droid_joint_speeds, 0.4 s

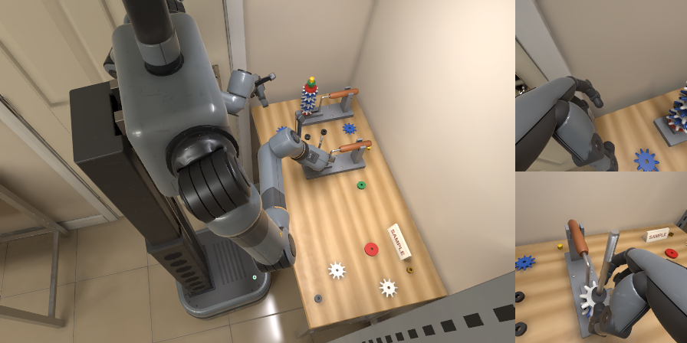R joints 16 18 -75 90 -19 -75 139, 439 49 104, 23 42 -88, 71 -69 -14, 15, tips 17 24 108, 26 67 109, 6 44 69, -13 41 61. L joints -34 34 -30 127 -27 -81 136, 331 308 169, 39 -12 -91, -4 -99 11, 36, tips 17 -10 113, 27 -82 114, 6 -43 75, -13 -40 67. Torso joints 932. Base. Camera 72 -495 1129, 13 47 -87, 95 -30 -2

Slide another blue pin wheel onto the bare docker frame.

[-0.15, 0.36, 0.05, 0.45, -0.01, -0.05, -0.11, 0.83, 0.000, 0.000, 0.000, 0.000, 0.000, 0.000, 0.000, 0.000, 0.008, 0.000, -0.001, 0.009, 0.23, -0.07, -0.18, -0.40, -0.12, 0.22, 0.04, 0.65, 0.000, -0.001, -0.002, 0.000, 0.004, -0.004, 0.000, 0.000, 0.000, 0.000, 0.000, 0.000, -0.001, 0.000, 0.000, 0.000]
